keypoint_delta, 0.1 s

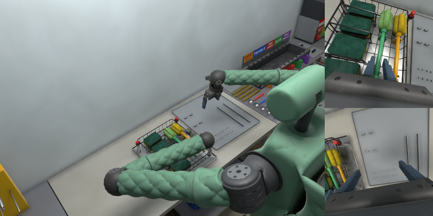R 226 1160 1362, -11 98 14, 79 0 62, 110. L 72 1266 1103, -39 77 50, 78 0 62, 23. Base. Camera 2171, -4 66 75, 100 6 0

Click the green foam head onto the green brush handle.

R501500501496500497503499503 L480457497543516509480515459 B500500500
